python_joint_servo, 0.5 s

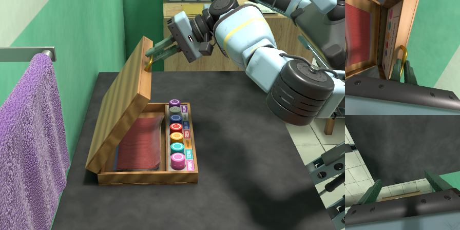R joints 135 59 -77 120 106 -106 -26, 432 -270 174, 1 0 -100, 100 -1 1, 110. L joints 140 31 -85 106 -132 84 -14, 650 112 282, 87 1 -50, 50 0 87, 10. Torso joints 291. Base. Camera 623 1040 680, -2 -85 -53, -100 2 0
right.servo_j([2.360, 1.024, -1.349, 2.090, 1.850, -1.846, -0.448])
right.gripper.move(0.110)
left.servo_j([2.440, 0.537, -1.476, 1.843, -2.301, 1.463, -0.251])
left.gripper.move(0.010)
torso.move(0.291)
base.move(0.000, 0.000, 0.000)

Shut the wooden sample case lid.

right.servo_j([2.360, 1.024, -1.350, 2.089, 1.849, -1.846, -0.450])
left.servo_j([2.423, 0.554, -1.477, 1.934, -2.298, 1.514, -0.191])
left.gripper.move(0.008)
